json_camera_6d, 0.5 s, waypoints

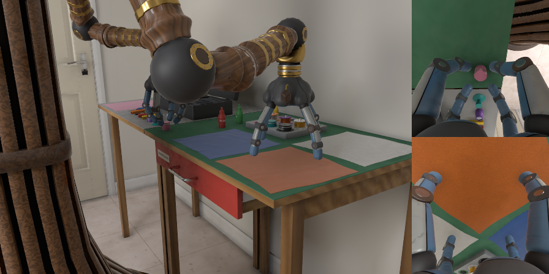R 220 16 974, 3 97 26, -48 -21 85, 195, tips 0 -110 179, 109 0 179, 0 109 179, -109 0 179. L -148 -67 1319, 3 96 26, -28 26 -92, 60, tips 0 40 179, 40 0 179, 0 -40 179, -40 0 179. Base. Camera 1134, -3 -97 -26
{"right": {"position": [0.220, 0.016, 0.974], "rotation": [-0.874, 0.152, -0.461, -0.485, -0.211, 0.849], "gripper": 0.195, "thumb": [0.000, -0.110, 0.179], "index": [0.109, 0.000, 0.179], "middle": [0.000, 0.109, 0.179], "ring": [-0.109, 0.000, 0.179]}, "left": {"position": [-0.148, -0.067, 1.319], "rotation": [0.960, 0.042, -0.278, -0.279, 0.259, -0.925], "gripper": 0.060, "thumb": [0.000, 0.040, 0.179], "index": [0.040, 0.000, 0.179], "middle": [0.000, -0.040, 0.179], "ring": [-0.040, 0.000, 0.179]}, "base": [0.000, 0.000, 0.000]}

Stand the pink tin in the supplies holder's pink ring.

{"right": {"position": [0.220, 0.016, 0.974], "rotation": [-0.874, 0.153, -0.461, -0.485, -0.211, 0.849], "gripper": 0.195, "thumb": [0.000, -0.110, 0.179], "index": [0.109, 0.000, 0.179], "middle": [0.000, 0.109, 0.179], "ring": [-0.109, 0.000, 0.179]}, "left": {"position": [-0.147, -0.054, 1.323], "rotation": [0.960, 0.041, -0.279, -0.279, 0.261, -0.924], "gripper": 0.060, "thumb": [0.000, 0.040, 0.179], "index": [0.040, 0.000, 0.179], "middle": [0.000, -0.040, 0.179], "ring": [-0.040, 0.000, 0.179]}, "base": [0.000, 0.000, 0.000]}
